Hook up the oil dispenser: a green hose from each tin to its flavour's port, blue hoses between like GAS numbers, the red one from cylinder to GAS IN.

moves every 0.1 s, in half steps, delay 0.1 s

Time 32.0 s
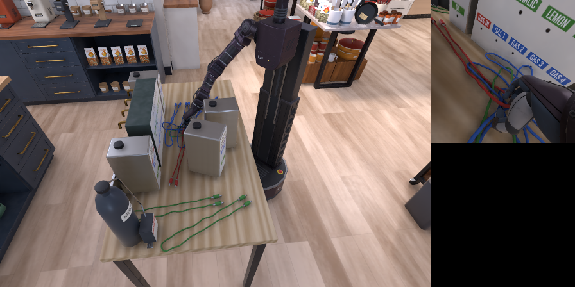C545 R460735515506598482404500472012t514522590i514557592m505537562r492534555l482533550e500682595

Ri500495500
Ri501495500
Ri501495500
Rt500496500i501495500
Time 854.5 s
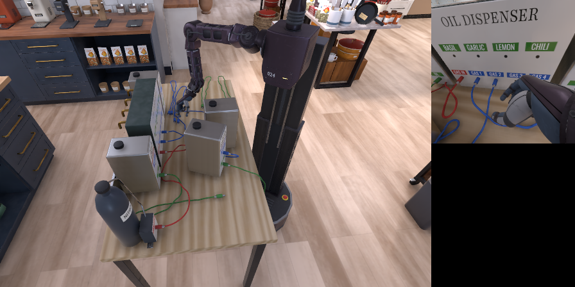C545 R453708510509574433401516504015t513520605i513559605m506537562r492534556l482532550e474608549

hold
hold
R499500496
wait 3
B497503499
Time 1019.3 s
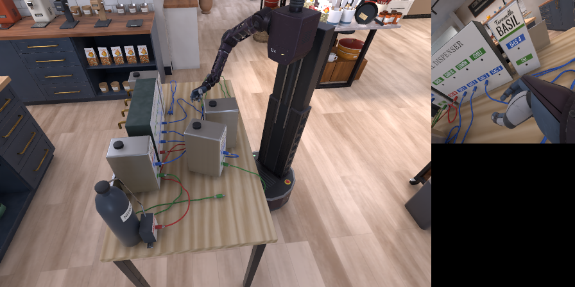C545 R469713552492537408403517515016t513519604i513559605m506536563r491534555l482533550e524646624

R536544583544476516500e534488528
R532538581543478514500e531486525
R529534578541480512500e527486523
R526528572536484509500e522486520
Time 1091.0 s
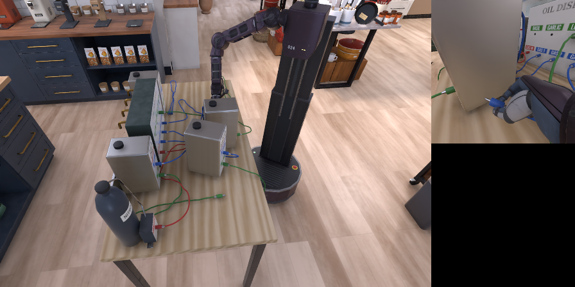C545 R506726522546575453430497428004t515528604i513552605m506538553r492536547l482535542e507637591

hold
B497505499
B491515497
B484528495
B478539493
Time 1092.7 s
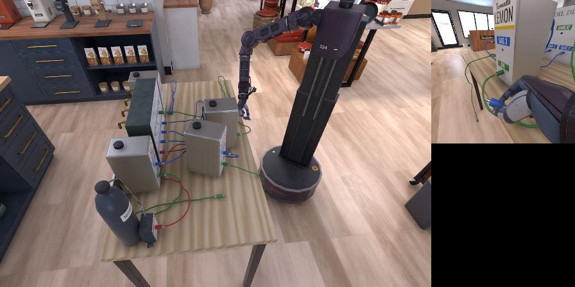C545 R546727527543575451427497432004t515528604i513552605m506538553r492536547l482535542e551637596

hold
hold
hold
hold
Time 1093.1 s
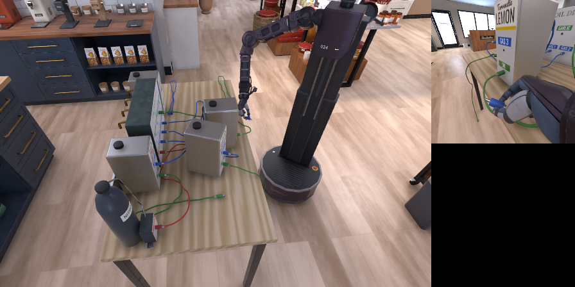C545 R547726527543575451427497432004t515528604i513552605m506538553r492536547l482535542e551637596

hold
hold
hold
Rt502512496
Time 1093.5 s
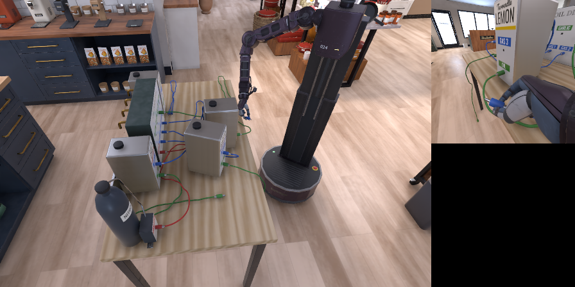C545 R547726527543575451427497432004t515528604i513552605m506538553r492536547l482535542e551637596

hold
hold
hold
hold
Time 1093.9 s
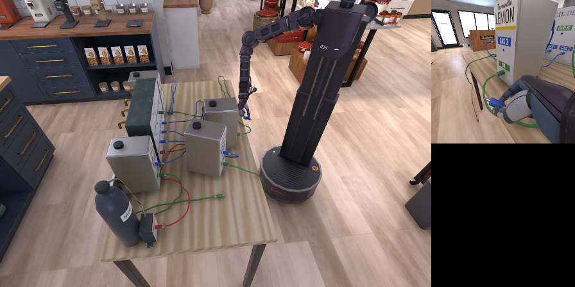C545 R547726527543575451427497432004t516528604i513551605m506538553r492536547l482535542e551637596

hold
R505496495501504496500
R506494489504506491500
R509492482505510485500
R512490475506516480500
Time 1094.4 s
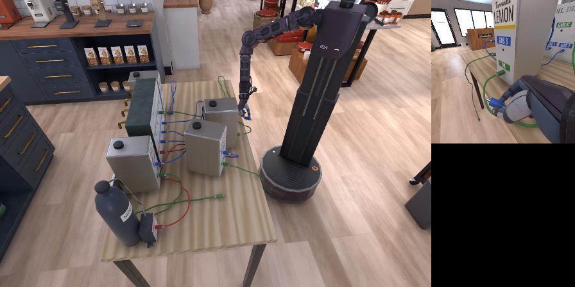C545 R547726526545574451425502434004t516528604i513551605m506538553r492536547l482535542e551637596

R514486469507522472500
R515484462508526466500
R518480456509532460500e490490481
R521478451508540458500t501513495i502486494e483482465
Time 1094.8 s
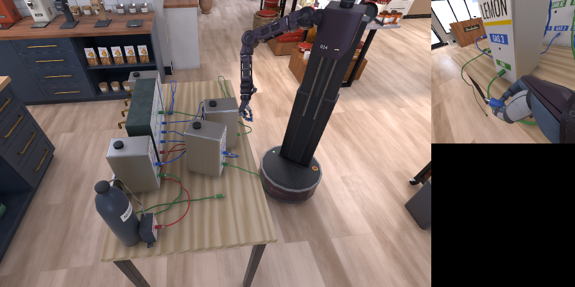C545 R550723519552567446418521447004t516528604i513552605m506538553r492536547l482535542e551637595

R519474450506546456500t501511496i501488495e480478457
R515476452502550459500e484480458
R512476455501556461500t498513496i502488496e489486461
R510476457499560464500
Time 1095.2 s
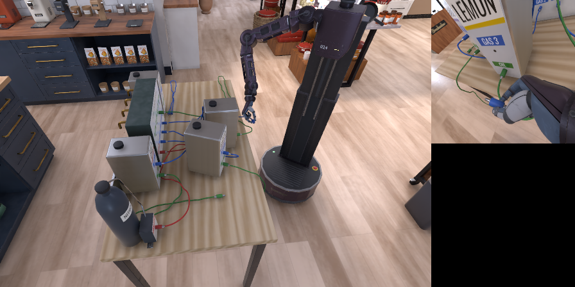C545 R553718509550553431415547475004t516528604i513551605m506538553r492536547l482535542e547633587

R507478462498564468500
R501478465498566470500
R498480470496566470500
R497482474496568470500
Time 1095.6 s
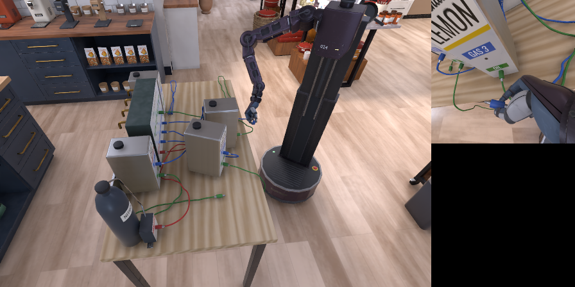C545 R552713500525543413426566511004t512529604i513552605m506538553r492536547l482535542e546633581

R494486479494568471500
R491488483494566471500
R488492488492564469500i502486496
R482492491490560471500
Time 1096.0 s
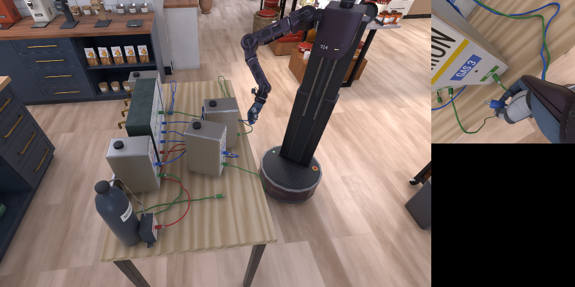C545 R549710496491537408453580537004t512529604i513552605m506538553r492536547l482535542e547635577

R478494492491554475500
R477496494492546479500t502513496
R479496496493536483500
R483496495493530485500
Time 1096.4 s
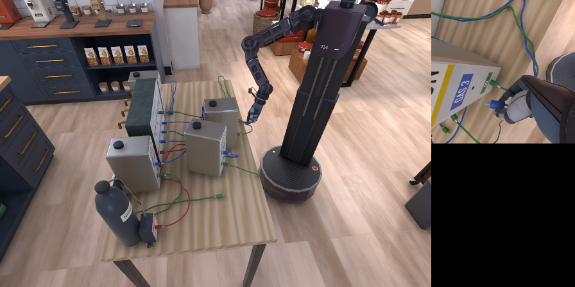C545 R544709495464536414483588543004t511529604i513552606m506538553r492536547l482535542e548637574

R485496495494520491500t503514496i503485495
R485498497497514494500
R489498498
R492498500
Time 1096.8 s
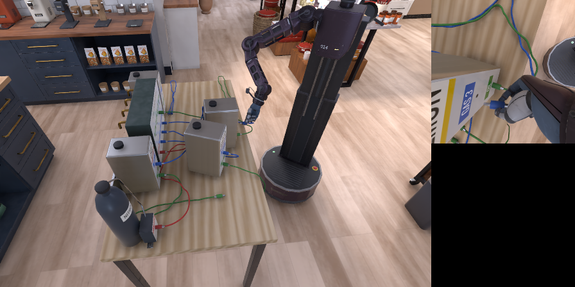C545 R540709495455535418494591542003t511529604i514552606m506538553r492536547l482535542e548638573

hold
hold
hold
hold
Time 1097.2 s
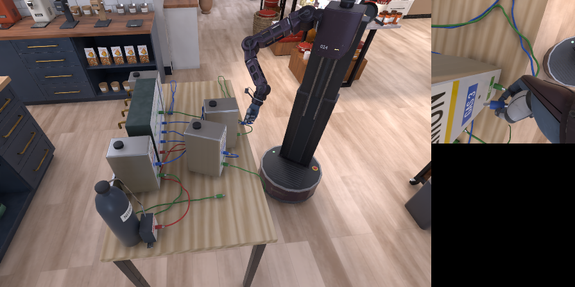C545 R539709495455535418495591542003t511529604i515552606m506538553r492536547l482535542e548637573

hold
R504500501
hold
hold
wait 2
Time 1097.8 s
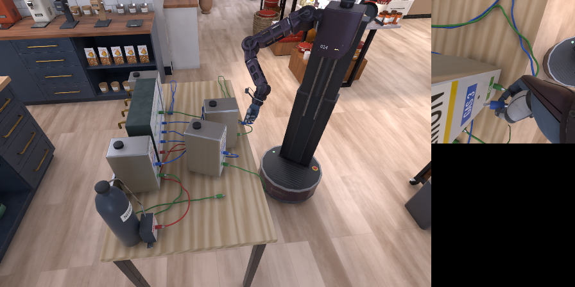C545 R539709495455535418494591542003t511529604i515552606m506538553r492536547l482535542e548637573

hold
hold
hold
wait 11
R500498500501504494500
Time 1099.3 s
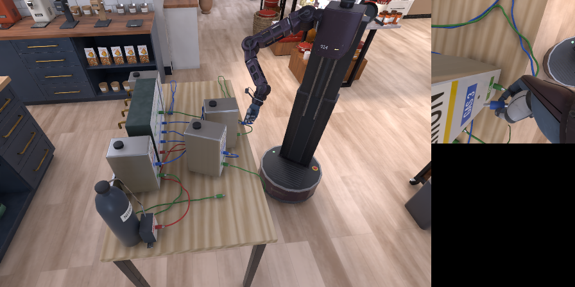C545 R539709495455535418494591542003t510529604i515552606m506538553r492536547l482535542e548637573

R498496498500510490500
R495496497501514484500
R495498497503514481500
R493496497502516479500
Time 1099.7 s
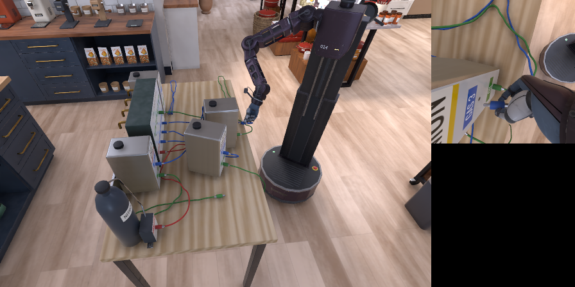C545 R538709495453539421503590542003t510529604i515552606m506538553r492536547l482535542e548637573

R493496497502518479500
R495496497503514481500
R497496496501512485500
hold
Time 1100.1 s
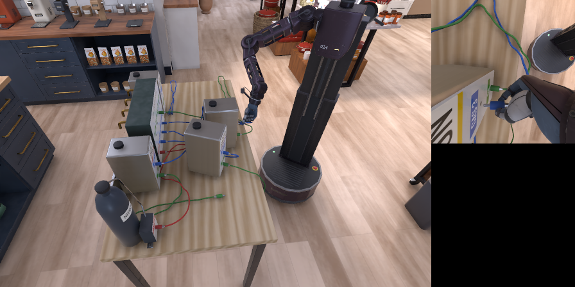C545 R536709494451547427520588543003t510529604i515552606m506538553r492536547l482535542e547635571

hold
hold
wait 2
R502500502502504498500
R502500502502506498500
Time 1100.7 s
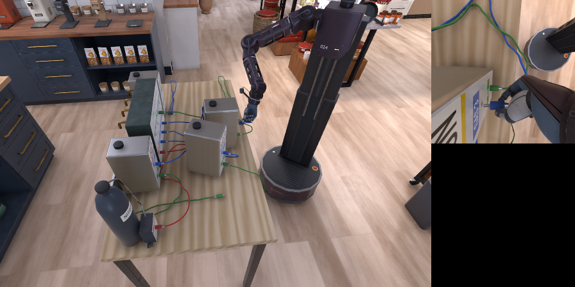C545 R536708494450549428524587542003t510529604i515552606m506538553r492536547l482535542e547635571

R502498500500508498500
R502498500500508498500
hold
hold
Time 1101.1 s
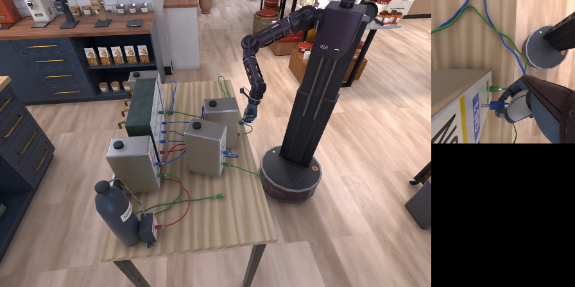C545 R536708495447550431528587541003t510529604i515552606m506538553r492536547l482535542e547635570

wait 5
R500498498500500498500
R498498498500502498500
R494498499
R494498499
